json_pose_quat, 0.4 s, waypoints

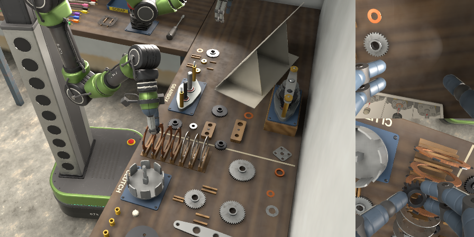R 392 -398 987, 6 -1 -100, -15 99 -2, 16, tips 0 -17 144, 12 15 146, -12 17 146. L 619 316 978, 0 0 -100, 42 91 0, 67, tips 0 43 145, 12 -42 147, -12 -42 147. Base. Camera 548 -1189 1863, -7 69 -72, 100 9 -1
{"right": {"position": [0.392, -0.398, 0.987], "rotation": [0.030, -0.075, 0.997, -0.006], "gripper": 0.016, "thumb": [0.000, -0.017, 0.144], "index": [0.012, 0.015, 0.146], "middle": [-0.012, 0.017, 0.146]}, "left": {"position": [0.619, 0.316, 0.978], "rotation": [0.001, 0.215, 0.977, -0.001], "gripper": 0.067, "thumb": [0.000, 0.043, 0.145], "index": [0.012, -0.042, 0.147], "middle": [-0.012, -0.042, 0.147]}, "base": [0.000, 0.000, 0.000]}

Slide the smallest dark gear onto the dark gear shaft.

{"right": {"position": [0.431, -0.261, 0.990], "rotation": [0.016, -0.309, 0.951, 0.016], "gripper": 0.001, "thumb": [0.000, -0.009, 0.142], "index": [0.012, 0.008, 0.144], "middle": [-0.012, 0.010, 0.143]}, "left": {"rotation": [0.002, 0.215, 0.977, -0.001]}}
